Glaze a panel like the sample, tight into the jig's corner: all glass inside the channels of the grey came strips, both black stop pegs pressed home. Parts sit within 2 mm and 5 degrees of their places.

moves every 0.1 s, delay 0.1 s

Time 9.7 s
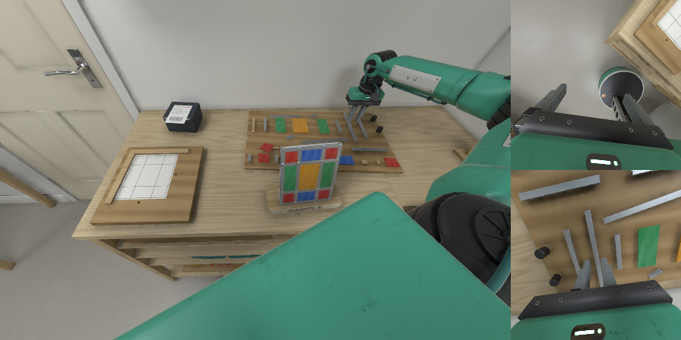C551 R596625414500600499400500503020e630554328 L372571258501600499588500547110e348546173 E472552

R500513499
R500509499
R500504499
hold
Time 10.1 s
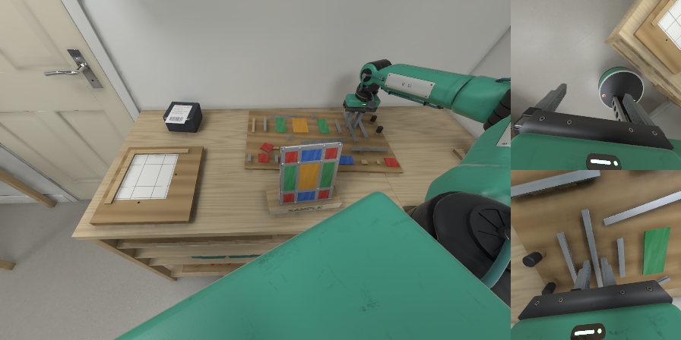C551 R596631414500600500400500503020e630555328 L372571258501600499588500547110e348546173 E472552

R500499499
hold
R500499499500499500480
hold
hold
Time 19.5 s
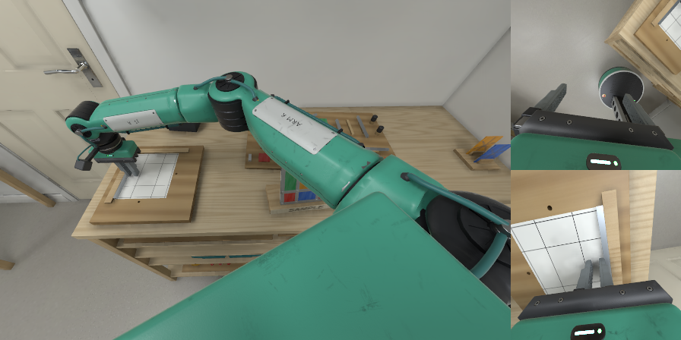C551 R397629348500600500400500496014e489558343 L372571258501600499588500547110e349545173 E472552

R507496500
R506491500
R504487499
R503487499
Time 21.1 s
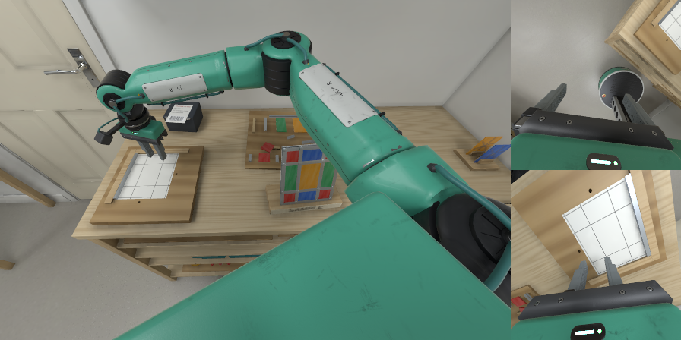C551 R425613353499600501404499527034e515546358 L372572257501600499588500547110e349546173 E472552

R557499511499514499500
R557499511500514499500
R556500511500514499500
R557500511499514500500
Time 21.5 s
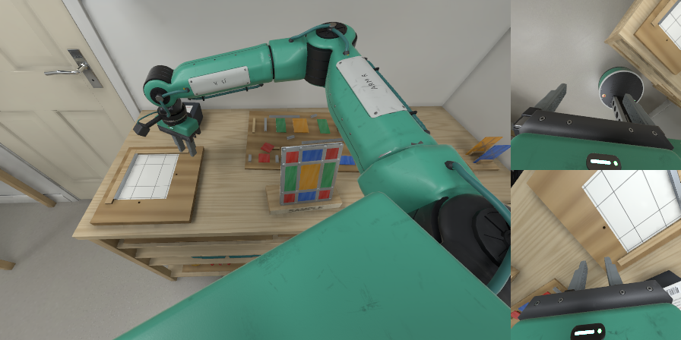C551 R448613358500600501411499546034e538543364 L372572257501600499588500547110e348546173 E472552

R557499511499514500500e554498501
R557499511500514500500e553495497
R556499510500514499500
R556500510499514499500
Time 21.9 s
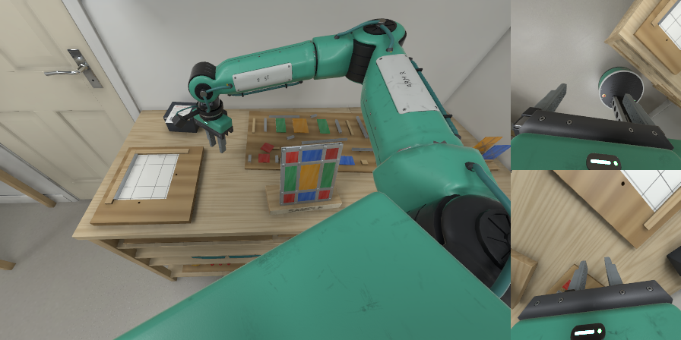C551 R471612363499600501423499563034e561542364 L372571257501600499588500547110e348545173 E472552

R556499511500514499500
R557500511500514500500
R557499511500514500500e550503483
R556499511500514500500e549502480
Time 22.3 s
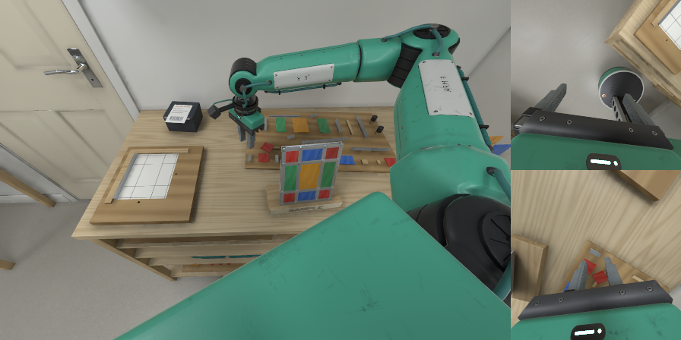C551 R494612368499600500437499578034e584543360 L372571257501600499588500547110e348546173 E472552

R555499510500514499500e547503478
R556500510500514499500e544507476
R556500511500513499500e542508474
R556500511500514500500e542509471
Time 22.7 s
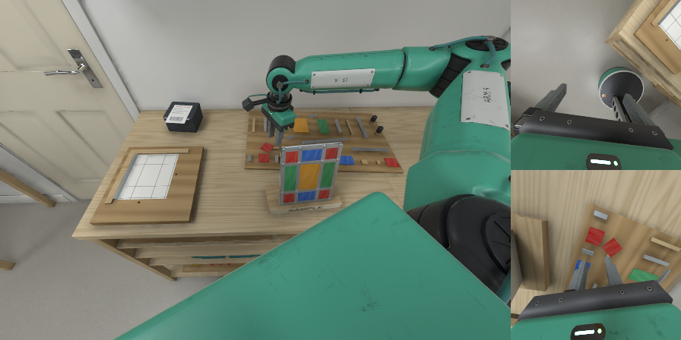C551 R517613373500600500454500589034e605545350 L372572257501600499588500547110e348546173 E472552

R555500510500514500500e539510470
R555501510500514500500e534510470
R555506510500514499500e531510470
R552510510500514499500e527511472
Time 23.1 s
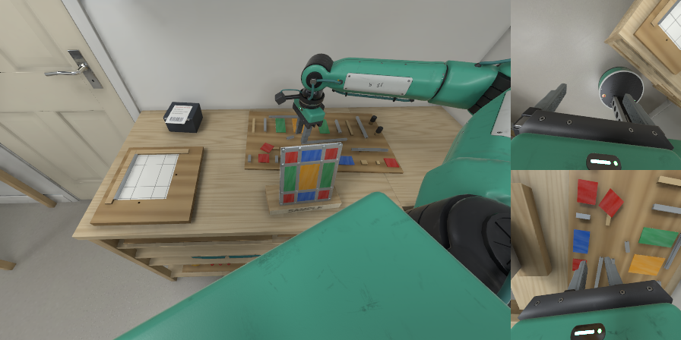C551 R540614378499600500473500596034e622549337 L372572258501600499588500547110e348546173 E472552

R545512508500514499500e521507475
R537512506500514500500e515506481
R525508505500514500500
R515505503500513500500
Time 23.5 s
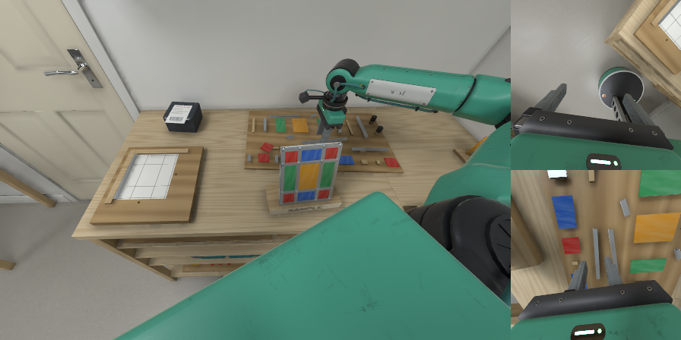C551 R557618381500600500494500600034e631552326 L372571258501600499588500547110e348546173 E472552

R507502501500508499500
hold
hold
hold
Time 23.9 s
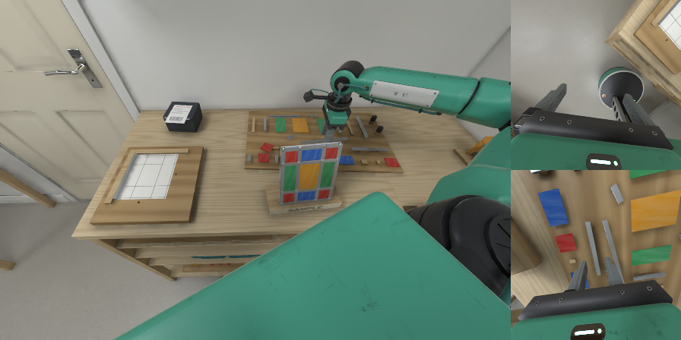C551 R560619382500600499503500600034e633553324 L372571258501600499588500547110e348546173 E472552

hold
hold
R499499499
hold
R499499499
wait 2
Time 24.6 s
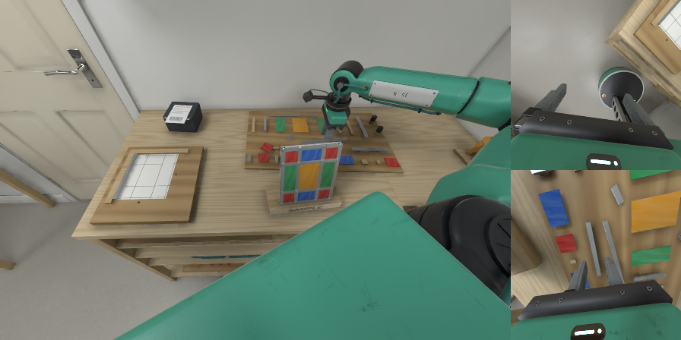C551 R560619382501600500503500600034e633553325 L372571258501600499588500547110e348546173 E472552

R498509498501500501486
R497518496
R498522496
R499519498500499500500
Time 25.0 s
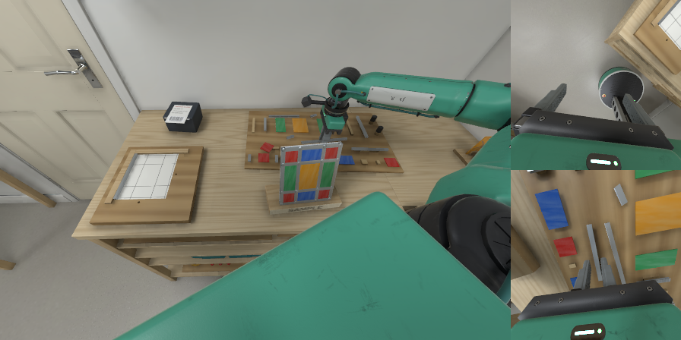C551 R559624381500600500503500600020e633554325 L372571258501600499588500547110e348546173 E472552

R499516499
R500512499
hold
R501501499
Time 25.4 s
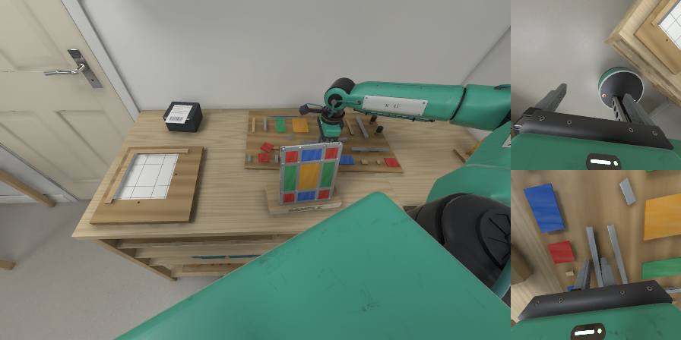C551 R559631381500600500502500600020e632554326 L372571258501600499588500547110e348546173 E472552

hold
hold
R500499499500500500480
hold
hold
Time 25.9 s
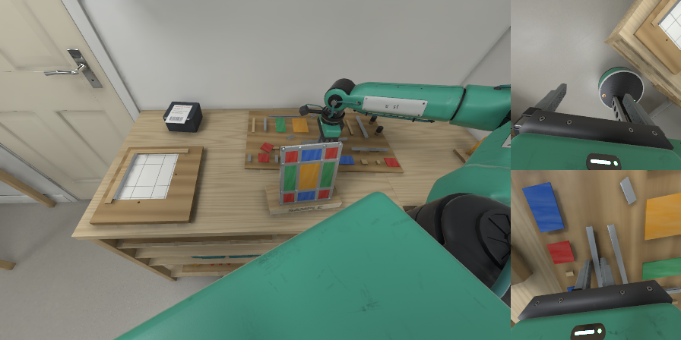C551 R559631381500600500502500600010e632554326 L372571258501600499588500547110e348546173 E472552

hold
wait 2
R500488499
R498475499
R492464499
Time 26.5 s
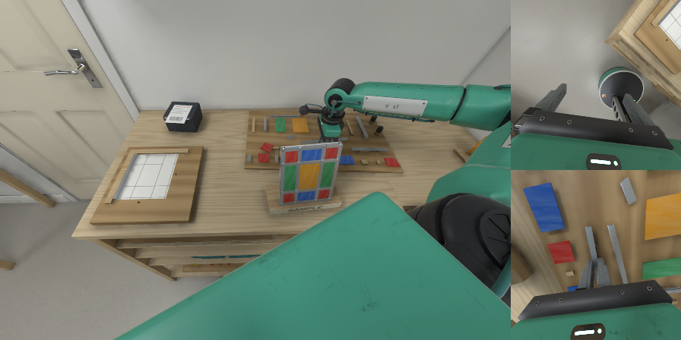C552 R558628381500600500502500600009e632554325 L372571258501600499588500547110e348546173 E472552

R483462498
R469467497
R459476495
R451487495500499500500e471485531
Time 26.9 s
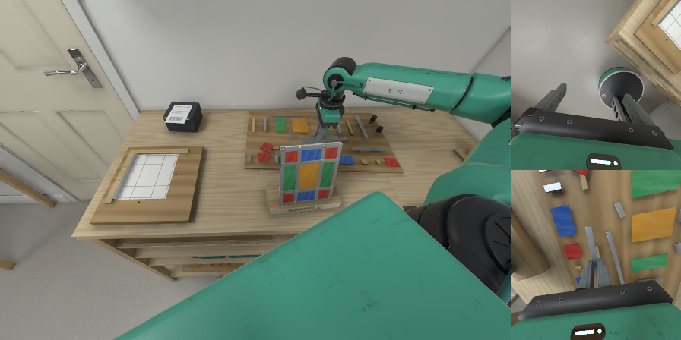C551 R551615381500600500502500600009e629552329 L372571258501600499588500547110e348546173 E472552

R446495495e465485534
R444498494
R443500493
R443499494500499501500
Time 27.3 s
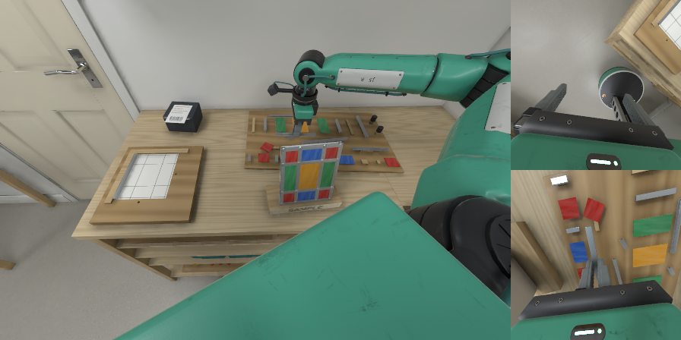C551 R527612378500600500502500600009e611546346 L372571258501600499588500547110e348545173 E472552

R443499494
R444499494
R443499494e449492524
R444499494
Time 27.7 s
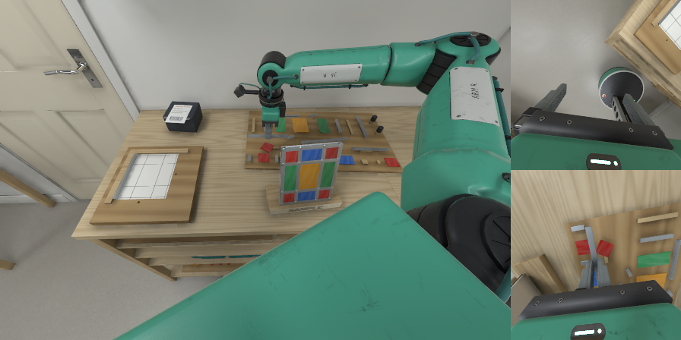C551 R503612376500600500501500600009e591543357 L372571257501600499588500547110e348545173 E472552

R444499495501499501500
R444500494
R444499494
R444499494e442499509
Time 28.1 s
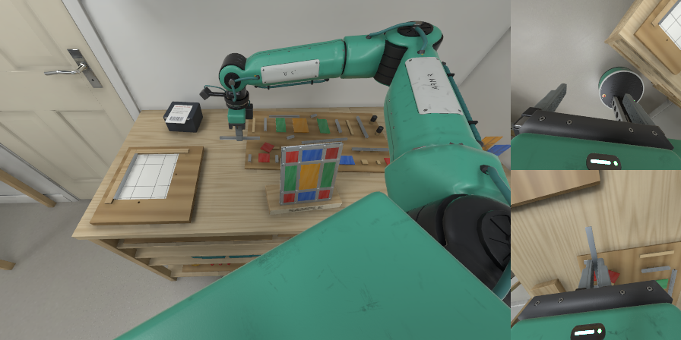C551 R482612374500600500500500600009e574542362 L372572257501600499588500547110e348546173 E472552

R444499495500499500500e443498505
R444499495
R445499494
R445499494
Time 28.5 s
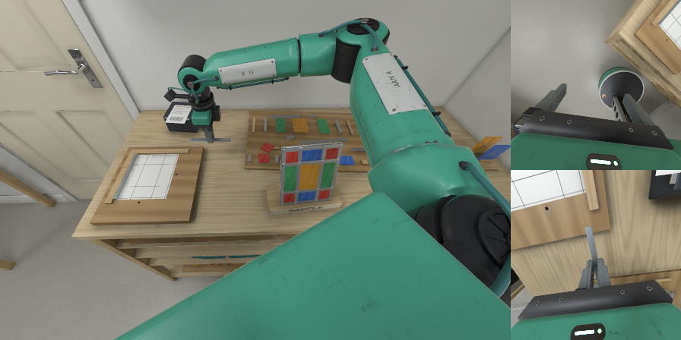C551 R458612371501600500499500600009e550542365 L372572257501600499588500547110e348546173 E472552

R445499495
R445499495501499501500
R445500495
R447506495
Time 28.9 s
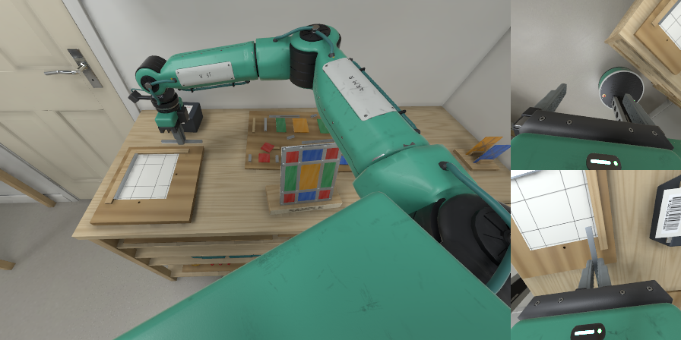C551 R434612369500600500498500600009e527544362 L372572257501600499588500547110e348546173 E472552

R452513496
R464522497
R476526498500499501500
R487522499
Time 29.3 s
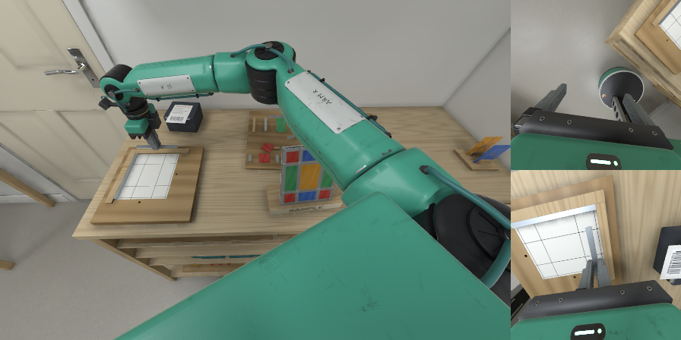C551 R414618367500600500498500600009e507550354 L372572257501600499588500547110e349546173 E472552

R494514500
R498506500501500500500
hold
hold
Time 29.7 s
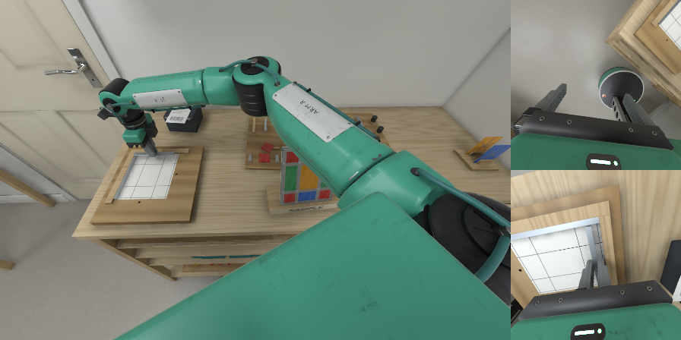C551 R409625367500600500497500600009e501555351 L372572257501600499588500547110e349546173 E472552

hold
R502499500
hold
R503499500
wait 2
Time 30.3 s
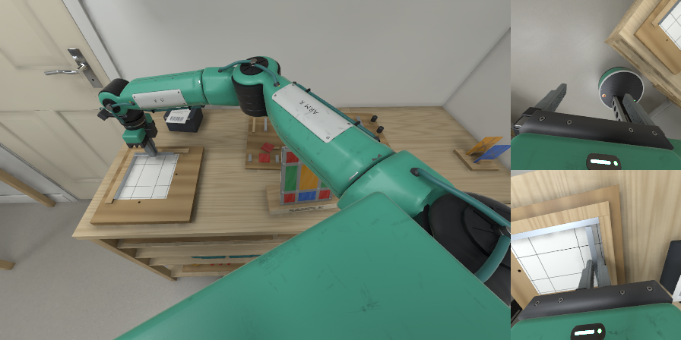C551 R410625367500600500497500600009e502555352 L372572257501600499588500547110e349546173 E472552

hold
R502503499
R502507498
R502509499
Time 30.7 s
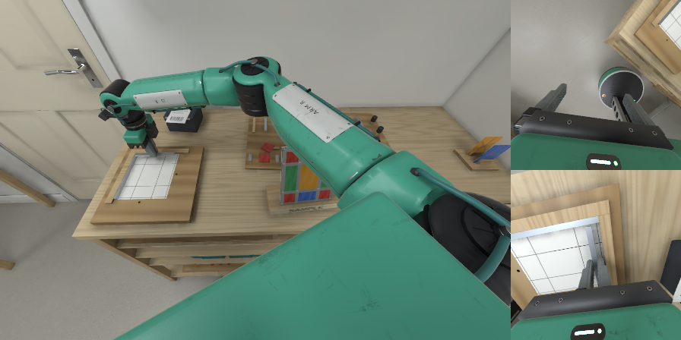C551 R410626367500600500497500600009e502555352 L372572257501600499588500547110e349546173 E472552

R501508499
R501507499500499500500
R501505499
R502502500
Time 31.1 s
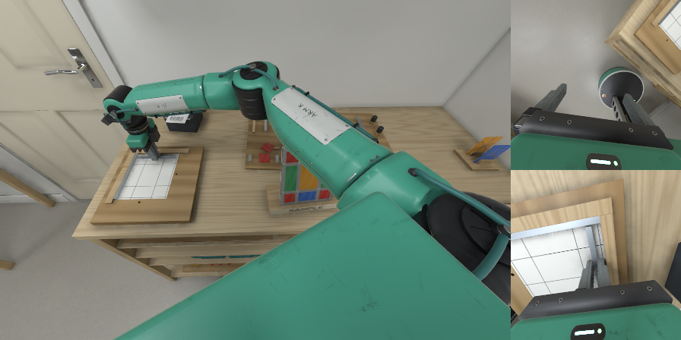C551 R410630366500600500496500600009e501557351 L372572257501600499588500547110e349546173 E472552

hold
hold
R501500500500500500510
R501500500500500500505
hold
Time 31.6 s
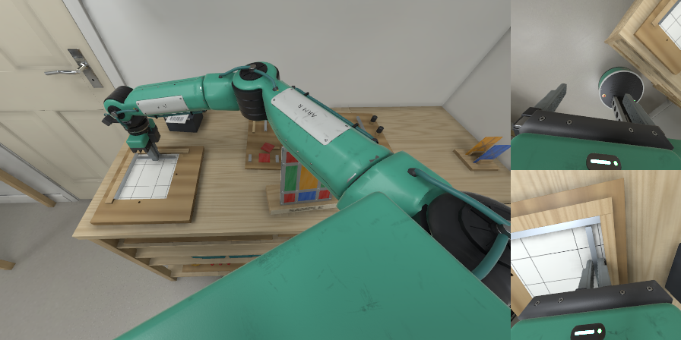C551 R410630367500600500496500600017e501557351 L372572257501600499588500547110e349546173 E472552

hold
R502496499
R502491498
R501489494
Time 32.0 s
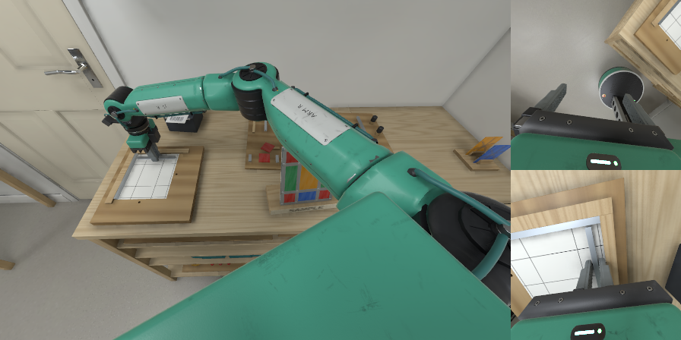C551 R410630367500600500496500600014e501557351 L372572257501600499588500547110e349546173 E472552

R501492487
R502498484
R502502486
R502504491
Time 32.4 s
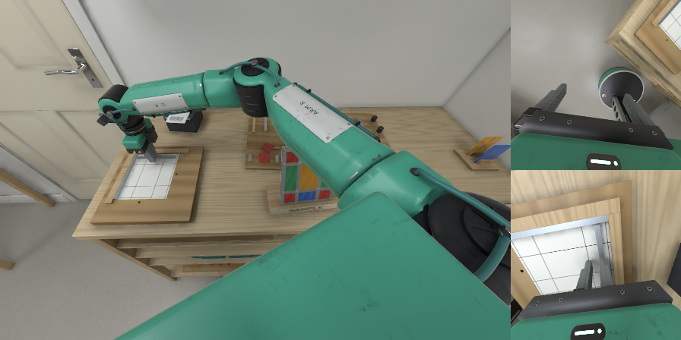C551 R410627362500600500496500600014e502555352 L372572257501600499588500547110e349546173 E472552

R501506497e497501498
R501506502
R501503507
R501500508
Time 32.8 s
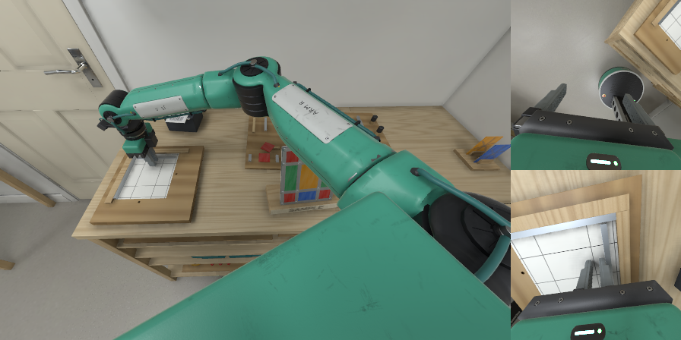C551 R410629361500600500496500600014e502555352 L372571257501600499588500547110e349545173 E472552

R501499507
R501499506
R501499506
hold
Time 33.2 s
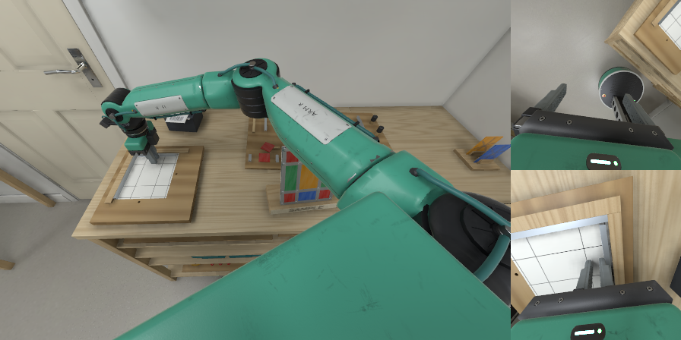C551 R410629364500600500496500600014e501556351 L372571257501600499588500547110e349545173 E472552

R502499501
R502498499
R502497496
R501494494
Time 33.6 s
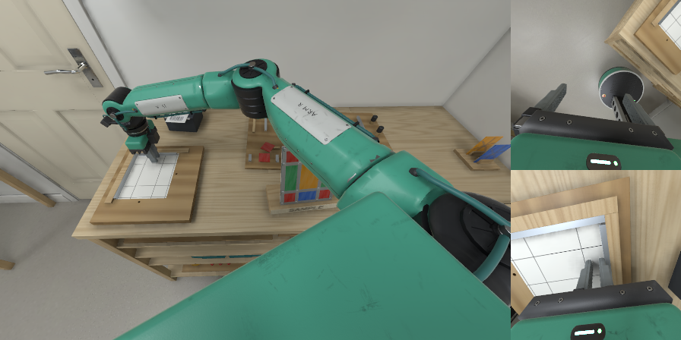C551 R410629365500600500496500600014e501555352 L372571257501600499588500547110e349545173 E472552

R501489495
R501487497
R501488498
R501492499
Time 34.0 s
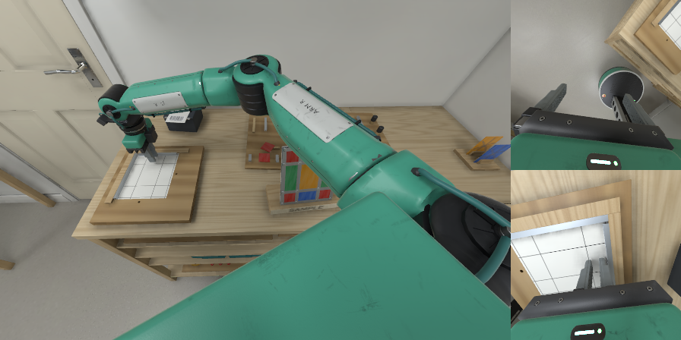C551 R410626363500600500496500600014e502554352 L372571257501600499588500547110e349545173 E472552

hold
hold
R502499499
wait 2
R510493501500495501534
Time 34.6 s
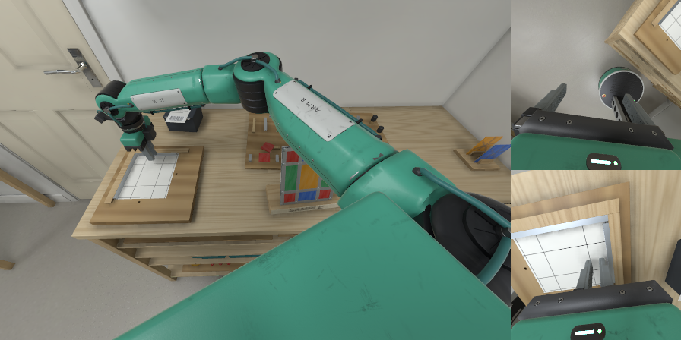C551 R410624363500600500496500600014e502553352 L372571257501600499588500547110e349545173 E472552

R521485503500490501500
R534477506500488500500
R542473507500488500500
R548477508500488500500
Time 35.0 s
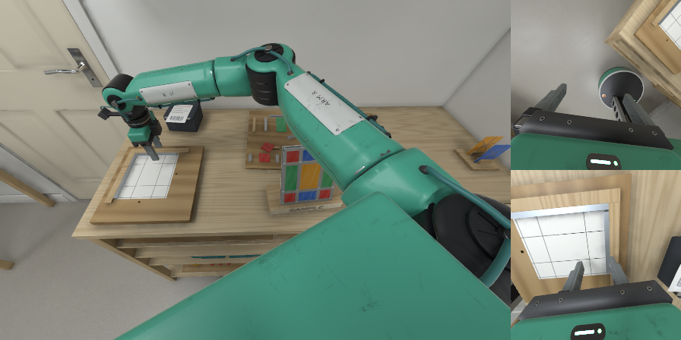C551 R418619364500600500485499599048e511549356 L372571257501600499588500547110e349545173 E472552

R552483509500488500500
R554492509499488500500
R555496509499488500500
R555499509500488499500
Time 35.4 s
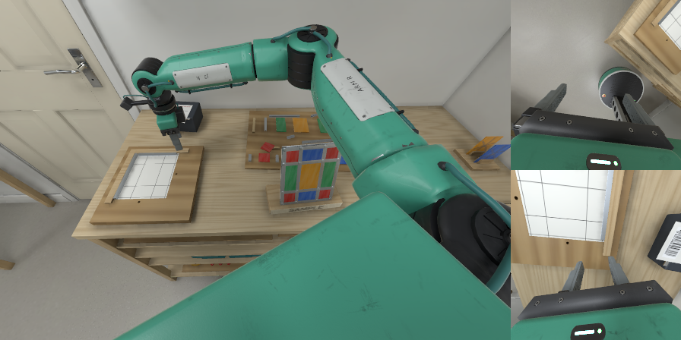C551 R438612368499600501468499595048e531544363 L372571257501600499588500547110e348545173 E472552

R556499509500488499500
R555500509499488499500e549499502
R556500509499488500500e550498499
R555499509500488500500
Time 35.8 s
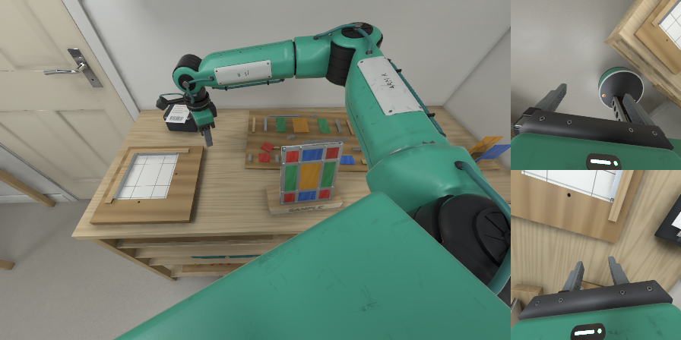C552 R463613373499600500450500587048e559544365 L372572257501600499588500547110e348546173 E472552

R555500509500488500500
R554500509500488499500
R555503509500488499500
R553507509500488499500
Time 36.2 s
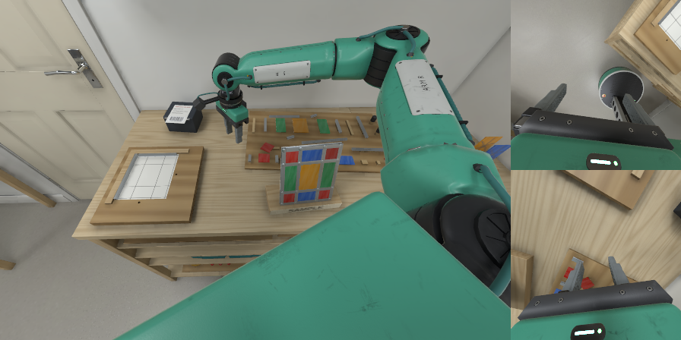C551 R483613376499600500437499578048e575544362 L372572257501600499588500547110e348546173 E472552

R551511508500488500500e540506486
R543513506500488500500
R535513505500488500500
R524510504500488499500
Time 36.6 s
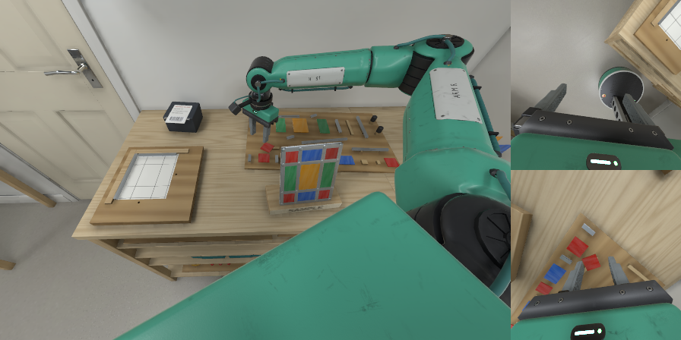C551 R503617380499600500424499565048e593547356 L372571257501600499588500547110e348546173 E472552

R515506502500489499500
R507502500500493500500
hold
hold
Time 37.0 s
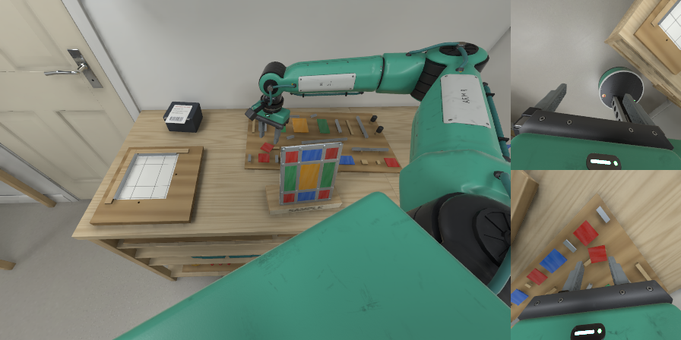C551 R510620381499600500415500553048e599549354 L372572257501600499588500547110e348546173 E472552

hold
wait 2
R499499500
hold
R500499499
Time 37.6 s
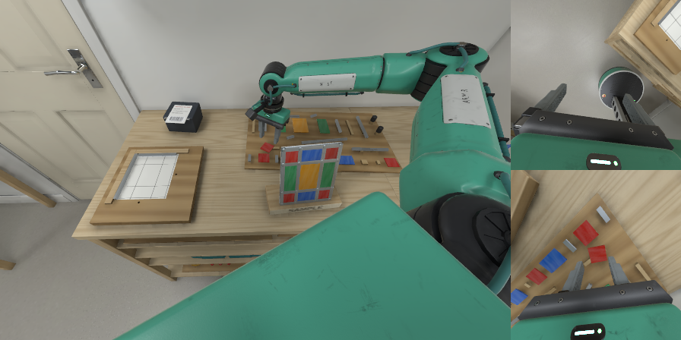C551 R510620381499600500415500553048e599549354 L372571257501600499588500547110e348546173 E472552

hold
hold
R499508499500499500503
R497518499500498500500
R498522499500498499500
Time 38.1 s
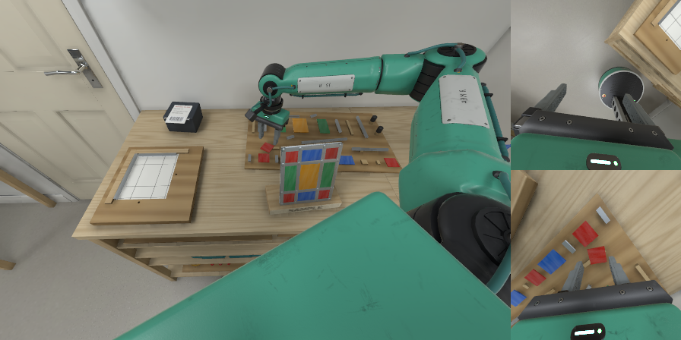C551 R509623381500600500415500553051e598549354 L372571257501600499588500547110e348546173 E472552

R499519499
R500516499
R500511499
R500506499
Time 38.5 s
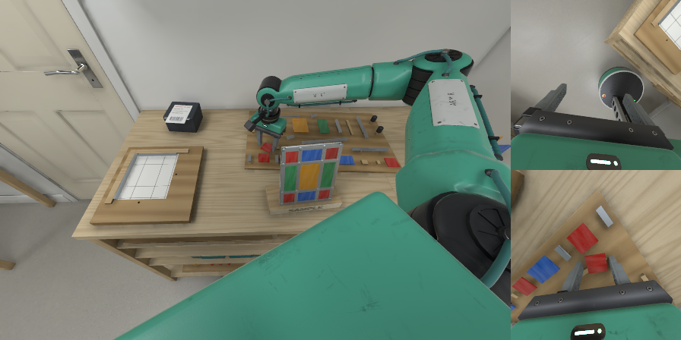C551 R509631381501600500414501551051e596552355 L372572257501600499588500547110e348546173 E472552

hold
R501499500
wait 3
R501499499500500500481
hold
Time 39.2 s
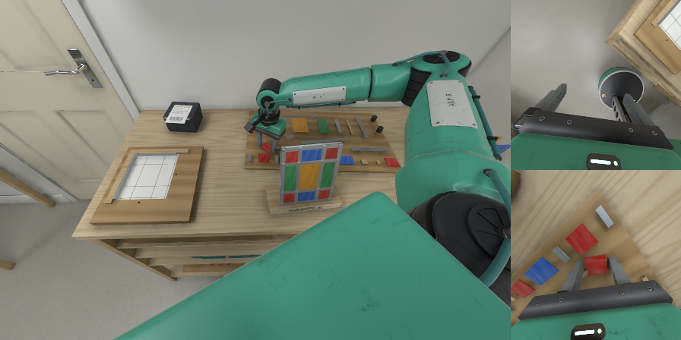C551 R509631381500600500414500551051e596553356 L372572257501600499588500547110e348546173 E472552

hold
hold
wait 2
R500489500500500501490e499492500
R499478499e501489499
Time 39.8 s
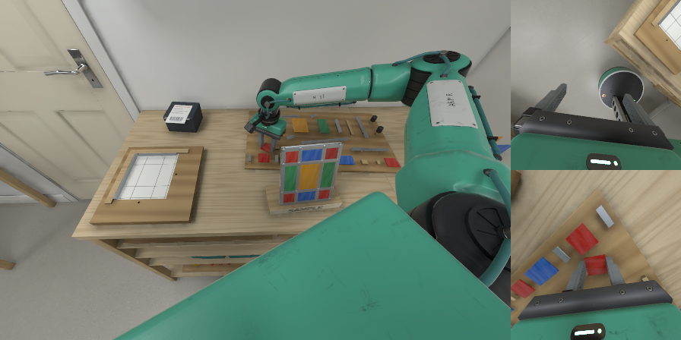C551 R509631381500600500414501551039e596553356 L372572257501600499588500547110e348546173 E472552

R492472498500503500500
R483472496500506499500
R470472494500509500500
R459473492500511500500
